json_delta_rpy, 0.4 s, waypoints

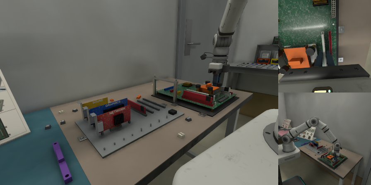R 473 -441 53, 0 0 -100, 12 -99 0, 13. Base. Camera 83 274 268, 81 -50 -32, -54 -84 -3

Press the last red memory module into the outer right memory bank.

{"arm": {"position": {"x": 5.4, "y": 12.6, "z": 53.6}, "rotation": {"roll": -0.5, "pitch": 0.2, "yaw": 0.0}}, "base": {"forward": 0.2, "left": 0.0, "turn_left": 0.0}}
